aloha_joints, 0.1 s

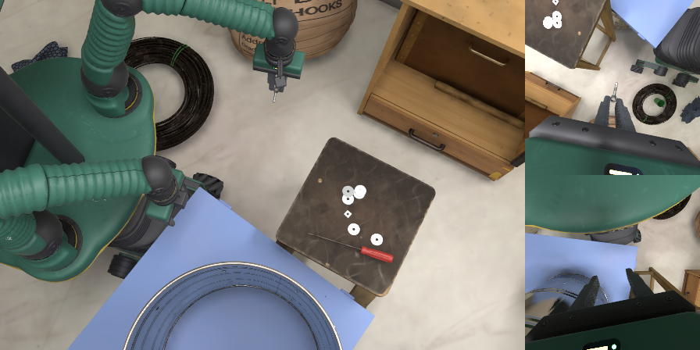R joints -73 -5 -38 130 -4 54 37, 301 -36 753, 0 -1 -100, 0 100 -1, 59. L joints 30 15 14 102 -4 63 -101, 445 329 774, 0 -1 -100, -100 -7 0, 13. Torso joints 355. Base. Camera 585 -267 2012, -8 28 -96, 96 29 0
[0.530, 0.262, 0.245, 1.786, -0.069, 1.103, -1.759, 0.12, -1.277, -0.085, -0.670, 2.264, -0.065, 0.943, 0.648, 0.54, 0.355, 0.000, 0.000, 0.000]

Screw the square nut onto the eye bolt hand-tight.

[0.531, 0.271, 0.244, 1.779, -0.072, 1.104, -1.762, 0.00, -1.279, -0.075, -0.671, 2.258, -0.058, 0.943, 0.645, 0.54, 0.355, 0.004, 0.004, 0.028]
